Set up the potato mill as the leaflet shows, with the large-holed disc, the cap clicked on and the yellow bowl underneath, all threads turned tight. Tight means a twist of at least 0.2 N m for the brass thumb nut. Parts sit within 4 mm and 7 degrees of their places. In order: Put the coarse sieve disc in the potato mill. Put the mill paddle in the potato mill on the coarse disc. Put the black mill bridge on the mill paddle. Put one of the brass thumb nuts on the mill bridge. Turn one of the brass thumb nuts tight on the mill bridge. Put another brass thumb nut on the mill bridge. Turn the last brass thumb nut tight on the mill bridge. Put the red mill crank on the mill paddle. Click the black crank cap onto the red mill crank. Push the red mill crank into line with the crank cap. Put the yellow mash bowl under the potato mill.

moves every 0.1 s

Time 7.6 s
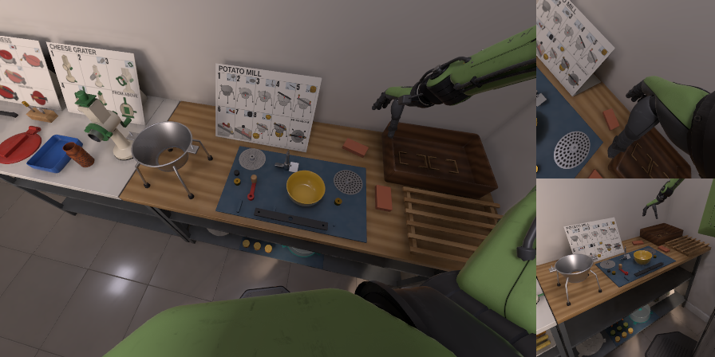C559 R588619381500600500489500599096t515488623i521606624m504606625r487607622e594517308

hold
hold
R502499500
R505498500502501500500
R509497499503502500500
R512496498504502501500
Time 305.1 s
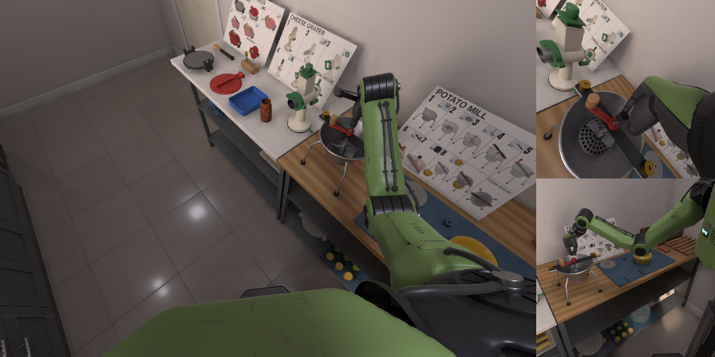C559 R571630390500600500547500588006t516532624i516561625m506545563r490543556e566611301

R500502500
R500504499
R500505499
R500506499
R500506499
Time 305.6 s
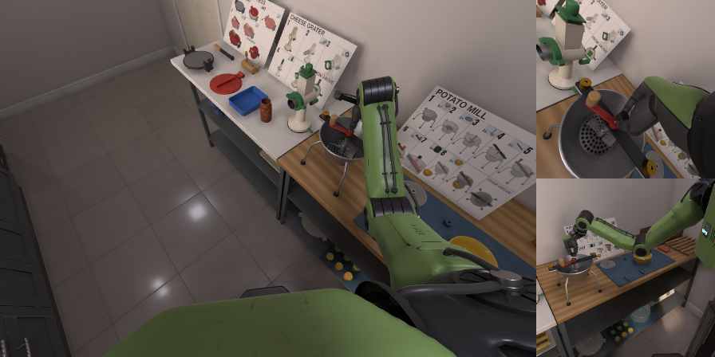C559 R572632390500600500547500588006t516532624i516561625m506545563r490543556e566612300

R499506499
R499506500
R500506500
R500505500
R500504500500499500500
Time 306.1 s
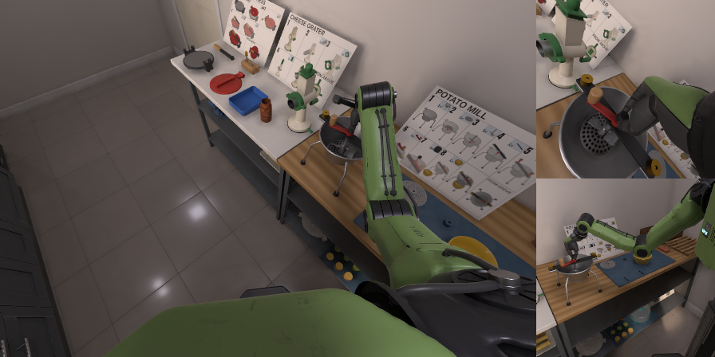C559 R572635390500600500547500588006t516532624i516561625m506545563r490543556e566613299

R500503500
R500503500
Rt504526490
hold
hold
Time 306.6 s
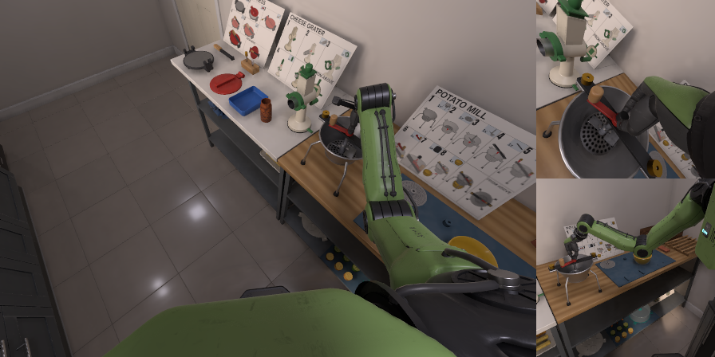C559 R572636390500600501546499589006t516532624i516561625m506545563r490543556e566613298

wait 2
R500502500
R500503500
R500504500
R500505500
R500506500
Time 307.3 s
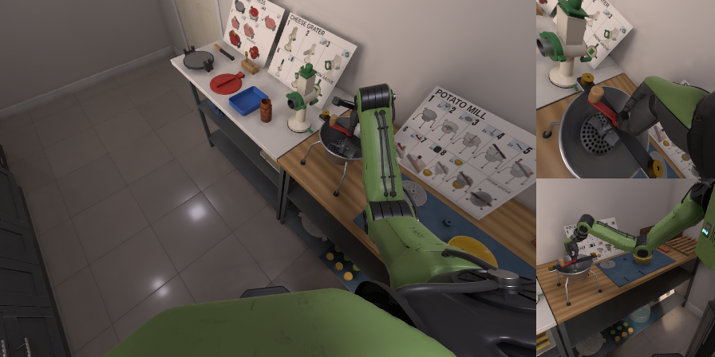C559 R572636390500600501546499589006t517532624i516561625m506545563r490543556e566614299

R500508500
R500509500
R500509500
R500510500
R500511500
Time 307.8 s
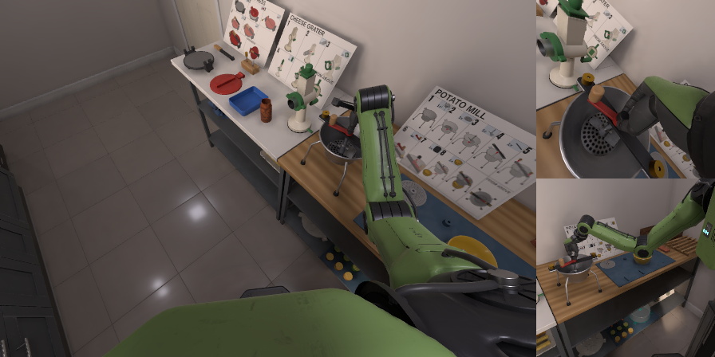C558 R572636391500600502546498589006t517532624i516561625m506545563r490543556e566614299

R500501502500500500500
R501501501499500500500
hold
hold
hold
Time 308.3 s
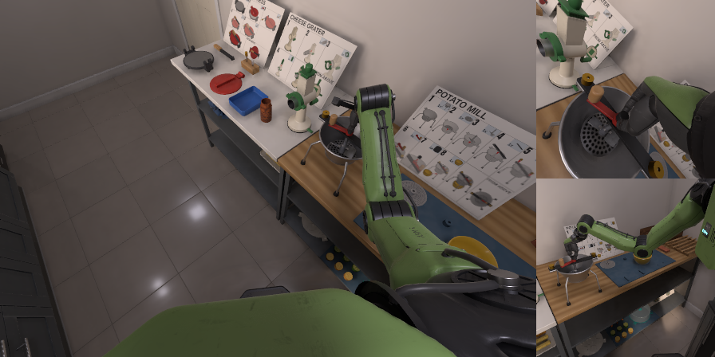C559 R572636390500600501546499589006t517532624i516561625m506545563r490543556e566614298

hold
R500502500t502525490i504474488
R500502499499500500500t501512497i502487496
Rt500499500i500501500
Rt500498500i500502500
Rt500498500i499503500
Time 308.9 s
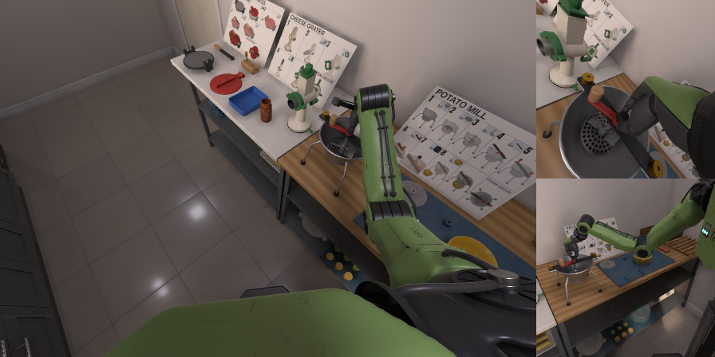C559 R572636390500600501546499589009t516530624i516563626m506545563r490543556e566614298

Rt500497500i499503500
Rt500492500i500509500m500500502r500499503
Rt499490500i499511500m500497504r500497506
Rt499493500m500498508r500497507
Ri499503500m500499507r500498506
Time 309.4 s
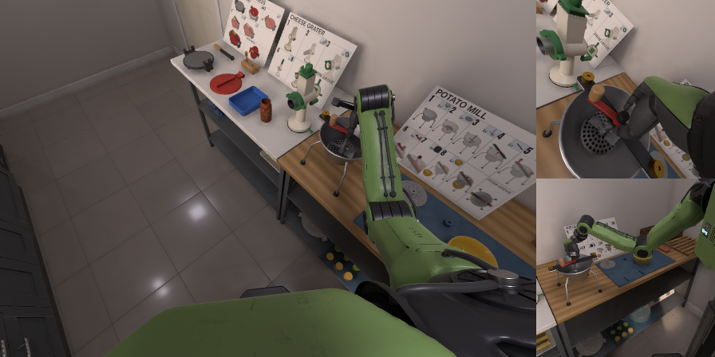C559 R572637390500600500546500589022t516521624i516573626m506543566r490541560e565614298

Rm500501506r500500504
Rr500500503
hold
R500495500m500500501
R500487500
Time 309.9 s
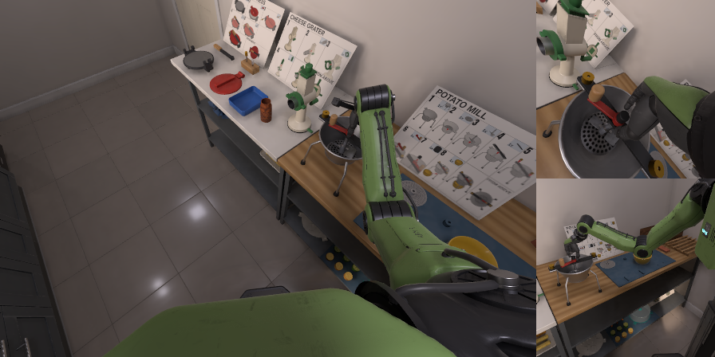C559 R571636390500600500546500589025t516519624i515574626m506543573r490540566e565613298

R499480501500501500500
R499477504
R499482505
R499491503
hold
